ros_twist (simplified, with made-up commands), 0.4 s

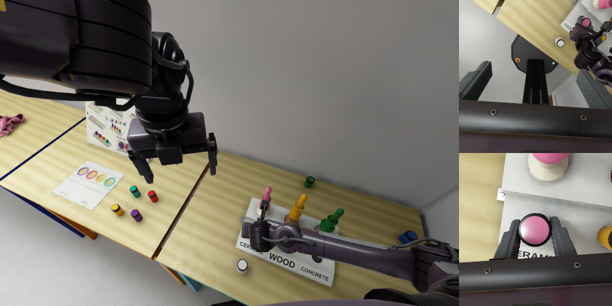R 397 -163 899, 42 -14 -90, -30 -95 0, 36. L 374 39 1336, 0 0 -100, 0 -100 0, 110. Base. Camera 132 -15 1651, 65 -11 -75, -16 -99 0

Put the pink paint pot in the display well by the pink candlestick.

right_twist: {linear: {x: 0.004, y: -0.008, z: -0.015}, angular: {x: 0.00, y: -0.02, z: 0.00}}
right_gripper: {position: 0.028}
left_twist: {linear: {x: 0.000, y: 0.001, z: 0.000}, angular: {x: 0.00, y: 0.00, z: 0.00}}
left_gripper: {position: 0.110}
cmd_vel: {linear: {x: 0.000, y: 0.000}, angular: {z: 0.000}}
